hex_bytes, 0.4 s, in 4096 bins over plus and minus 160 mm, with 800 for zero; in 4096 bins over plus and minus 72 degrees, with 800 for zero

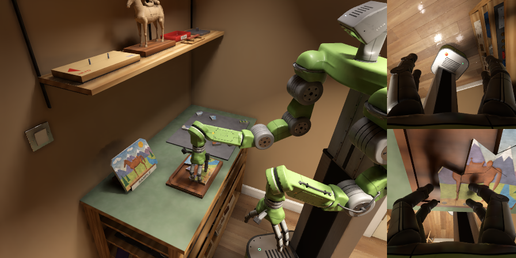R 41 821 912, 5 100 -2, 37 0 93, 66, tips 18 -42 147, 18 41 147, -18 39 147, -18 -39 147. L 272 771 554, 0 100 0, -63 0 78, 126, tips 18 74 147, 18 -74 147, -18 -74 147, -18 74 147. Base. Camera 1680, 1 52 85, 100 -1 0

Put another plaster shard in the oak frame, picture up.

7EBA606F781280496277F800800800800800800800800800800800800800800800800800800000800800800800800800800800800800800800800800800
